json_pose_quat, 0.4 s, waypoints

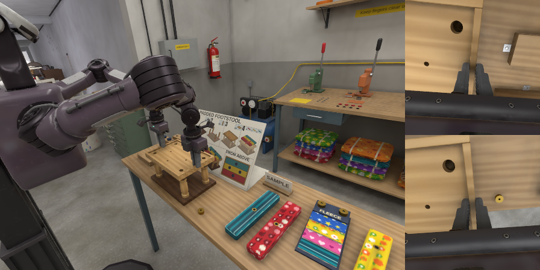R 470 -255 158, -1 -1 -100, -1 -100 1, 10. L 473 15 161, 0 0 -100, 1 100 0, 10. Base. Camera 64 -807 589, 58 71 -41, 74 -67 -10
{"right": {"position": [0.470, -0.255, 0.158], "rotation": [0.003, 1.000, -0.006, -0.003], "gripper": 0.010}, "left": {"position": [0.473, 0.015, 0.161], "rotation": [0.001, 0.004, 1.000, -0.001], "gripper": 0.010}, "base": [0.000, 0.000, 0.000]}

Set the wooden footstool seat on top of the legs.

{"right": {"position": [0.469, -0.252, 0.153], "rotation": [0.002, 1.000, -0.006, -0.003], "gripper": 0.000}, "left": {"position": [0.472, 0.018, 0.156], "rotation": [0.000, 0.001, 1.000, 0.002], "gripper": 0.001}, "base": [0.000, 0.000, -0.001]}
